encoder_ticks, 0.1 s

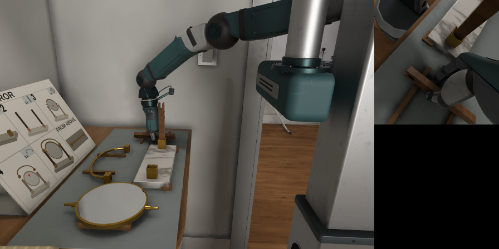R joints -55 90 34 63 -121, 452 493 36, 54 -13 -83, -84 0 -54, 9, tips 16 34 124, 21 58 126, 4 58 126. Torso joints 793. Base. Camera -499 343 417, 94 4 -33, 5 -100 2
1424,3076,2430,2770,675,9,16,34,124,21,58,126,4,58,126,793,0,0,2048

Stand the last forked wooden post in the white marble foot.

1425,2987,2562,2719,686,0,17,50,119,21,49,122,4,51,123,793,0,0,2048
